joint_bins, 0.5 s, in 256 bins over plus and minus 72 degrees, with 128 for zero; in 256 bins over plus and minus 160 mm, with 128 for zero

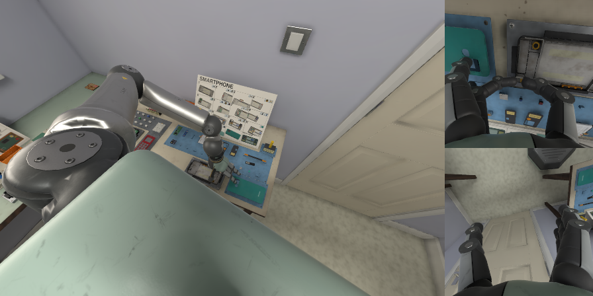R joints -2 132 14 120 -74 41 42, 396 -398 1214, 0 0 -100, 0 100 0, 126, tips 0 -75 145, 23 74 147, 0 74 147, -23 74 147. L joints 73 53 -111 123 -57 -26 73, 350 202 805, 3 -12 -99, -18 98 -12, 6, tips 0 13 129, 23 -83 142, 0 -11 131, -23 -86 142. Torso joints 791. Base. Head 33 58. Camera 112 37 1503, 44 29 -85, 55 -84 0

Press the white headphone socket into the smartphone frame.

128 128 128 128 128 128 128 255 128 128 128 128 128 128 128 128 128 128 128 128 127 128 128 127 129 128 127 0 128 130 129 128 128 128 128 125 129 128 131 130 128 128 128 128 128 128
